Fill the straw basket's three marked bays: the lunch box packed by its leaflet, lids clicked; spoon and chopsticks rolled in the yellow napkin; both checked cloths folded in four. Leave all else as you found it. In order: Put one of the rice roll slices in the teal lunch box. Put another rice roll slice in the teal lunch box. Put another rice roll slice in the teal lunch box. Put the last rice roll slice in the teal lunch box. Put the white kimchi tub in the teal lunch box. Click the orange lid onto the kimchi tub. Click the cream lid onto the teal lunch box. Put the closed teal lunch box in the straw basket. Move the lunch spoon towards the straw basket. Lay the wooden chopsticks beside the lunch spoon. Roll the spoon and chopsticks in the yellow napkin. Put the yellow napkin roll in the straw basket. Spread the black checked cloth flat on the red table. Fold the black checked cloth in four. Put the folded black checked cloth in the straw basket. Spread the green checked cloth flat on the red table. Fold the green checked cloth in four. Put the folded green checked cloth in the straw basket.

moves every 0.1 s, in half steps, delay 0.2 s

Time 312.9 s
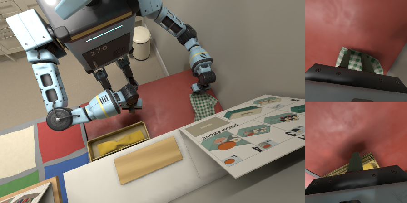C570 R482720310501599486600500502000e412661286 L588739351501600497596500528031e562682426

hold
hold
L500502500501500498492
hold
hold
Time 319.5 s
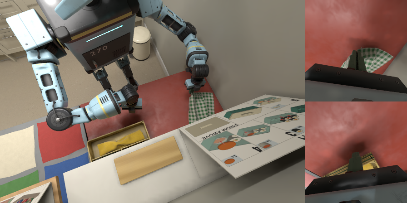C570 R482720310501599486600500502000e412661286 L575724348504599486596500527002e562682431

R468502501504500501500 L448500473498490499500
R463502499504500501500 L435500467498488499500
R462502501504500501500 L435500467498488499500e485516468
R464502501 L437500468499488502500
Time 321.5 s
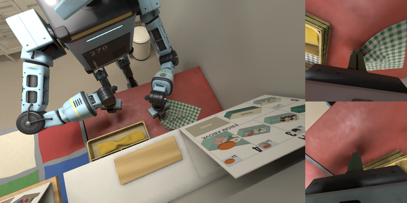C570 R454721311500600493600501502000e384660283 L523724302516596478581501559002e534692386

L465500451496494499500e469482459
L472506468496496499500
L482514484
hold
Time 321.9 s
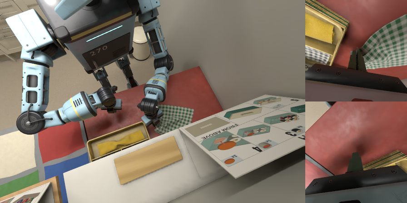C570 R454721311500600493600501502000e384660283 L515724291519595476578500563002e526689377

L498502499
hold
hold
hold
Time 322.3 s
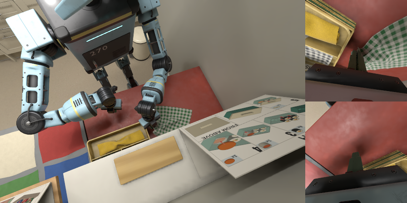C570 R454721311500600493600501502000e384660283 L512725289519595475578501563002e524689375

hold
L502510501502500501500
L504518501504500501500
L501520503503500503500
L503520503503500503500
L510520507
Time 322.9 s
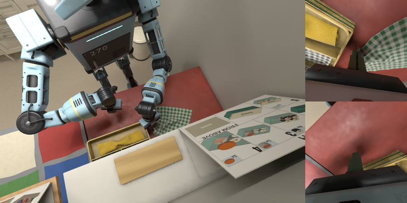C570 R454721311500600493600501502000e384660283 L513728290519595477578500563002e524689375

L515518513
L516516515
L518516516
L517514514
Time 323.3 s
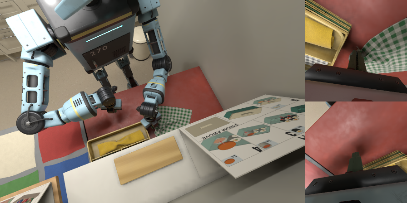C570 R454721311500600493600501502000e384660283 L514731291517596478578500563002e524690377

L515512513
L515512513
L515510513500498500516
L514506510
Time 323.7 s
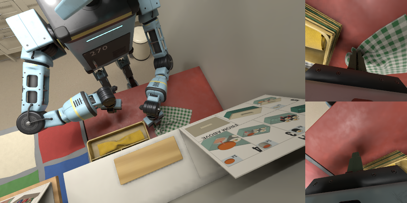C570 R454721311500600493600501502000e384660283 L518735294517596478578500563002e527692381

L510502507500500500520
L508492509
L509482511
L514470517502504501500
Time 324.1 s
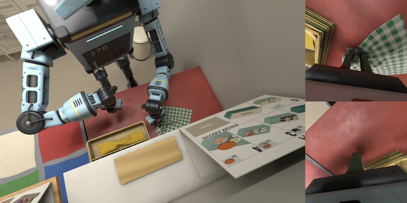C570 R454721311500600493600501502000e384660283 L521736297517596478577500563024e528694383

L516460522502508501500
L518456522502510501500
L518460522501508503500e530488511
L510474514502504501500
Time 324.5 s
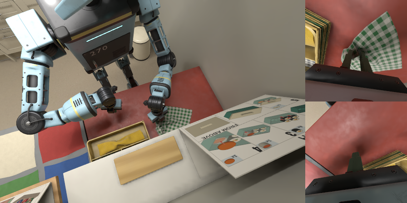C570 R454721311500600493600500502000e384660283 L524730300516596478579500561024e532693386

hold
L500500500
hold
hold
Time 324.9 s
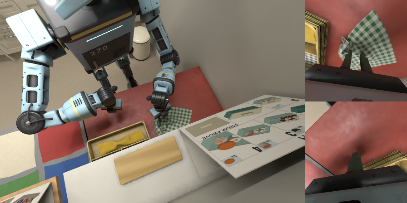C570 R454721311500600493600501502000e384660283 L526724303515596478582500558024e536691387

hold
R525502508502508501500 L529500509501512503494
R551504518503516499500 L559502520505524504488
R562504521503518499500 L574502525508528502500
R561504521502516501500 L572502524506528502496
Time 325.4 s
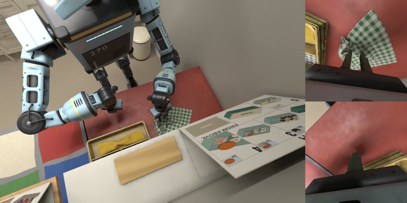C570 R456721312499600494600501500000e387661283 L528724304514597479584500555018e538691389

R557504520502516501500 L568500523506526502500
R557504520503516499500 L568502523506526502494
R559502520503518499500 L570502524506528502500
R559504520503518499500 L568502523508526502500
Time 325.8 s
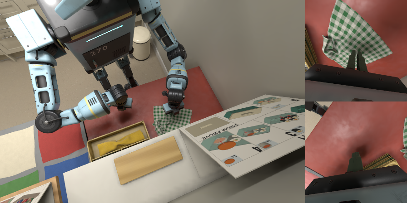C570 R469722317499600496599501487000e401664285 L544724310507598481593500536006e547687395

R562510517503518499500 L557506520506522502500
R565514514501520498500 L545512516506518500500
R567514514501522498500 L541514515506516500500
R567514514503522499500 L540514514504516499500
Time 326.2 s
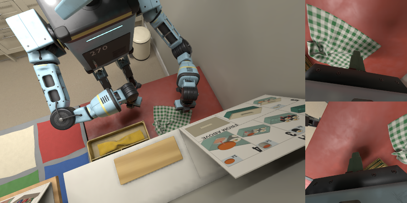C570 R482723321499600498596501473000e413667289 L559725314502599485599501517000e554683399

R567516514503522499500 L540514514504516499500
R567516514501524498500 L540514514506518500500
R569516515501524498500 L540514512506518500500
R565516514503520499500 L538514514506516500500
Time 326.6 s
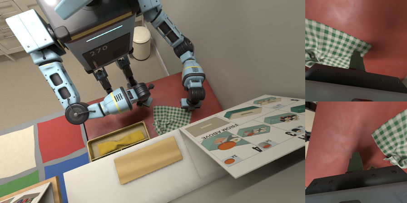C570 R497727324499600499590501457000e426669296 L567728318500599489600500504000e556681400

R548514508501514498500 L525512508504510499500
R530512503499510497500 L510510501503504499500
R523514501501508498500 L503510499503502499500
R521512500500506500500 L503510499
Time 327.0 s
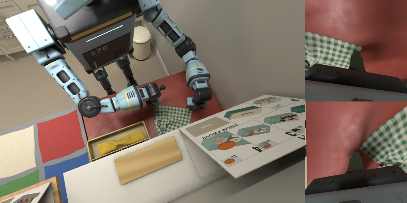C570 R511730326499600501583501444000e437670304 L575731320499600493600501493000e557678399

R515506500
hold
hold
hold
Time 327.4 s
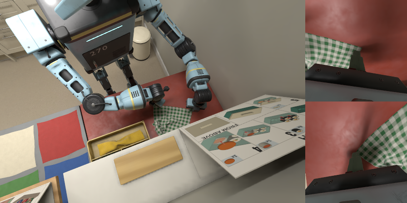C570 R515732327499600500580501440000e441670308 L576733320499600495600500492000e557678398

hold
R507516485 L503516499502502501500
R510530474 L503530497504502499500
R506528481 L501526496
